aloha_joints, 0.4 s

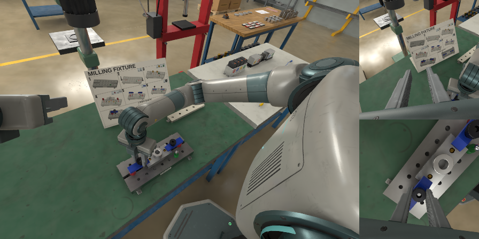R joints 54 12 -75 106 -123 105 164, 480 33 954, 0 0 -100, -98 -19 0, 30. L joints 73 58 -52 127 -98 64 17, 594 164 1316, 50 -61 -61, -77 -64 0, 35. Torso joints 875. Camera 220 255 1603, 29 -60 -75, -84 -54 10
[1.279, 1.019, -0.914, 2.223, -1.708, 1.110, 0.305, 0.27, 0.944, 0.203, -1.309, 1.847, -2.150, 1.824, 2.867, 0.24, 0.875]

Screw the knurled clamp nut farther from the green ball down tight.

[1.279, 1.019, -0.914, 2.223, -1.708, 1.110, 0.306, 0.27, 0.944, 0.203, -1.309, 1.849, -2.149, 1.826, 2.869, 0.34, 0.875]
